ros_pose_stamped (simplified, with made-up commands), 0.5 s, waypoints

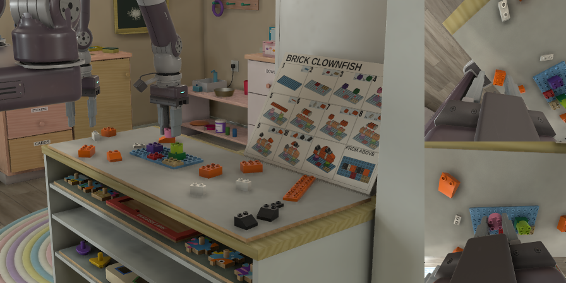R 480 26 72, 1 -1 -100, 20 -98 1, 30. L 311 195 92, 0 0 -100, 71 -70 0, 46. Base. Camera -455 -1345 472, 60 76 -25, 79 -62 -1
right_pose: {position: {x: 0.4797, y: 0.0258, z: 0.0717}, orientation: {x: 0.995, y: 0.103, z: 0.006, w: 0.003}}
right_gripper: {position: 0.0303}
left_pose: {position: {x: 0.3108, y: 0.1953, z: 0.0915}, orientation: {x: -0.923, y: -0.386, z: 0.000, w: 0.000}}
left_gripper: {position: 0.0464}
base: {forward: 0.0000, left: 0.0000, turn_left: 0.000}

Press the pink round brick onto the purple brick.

right_pose: {position: {x: 0.4402, y: 0.0467, z: 0.0637}, orientation: {x: 1.000, y: 0.028, z: -0.001, w: 0.000}}
right_gripper: {position: 0.0000}
base: {forward: -0.0002, left: -0.0001, turn_left: 0.000}
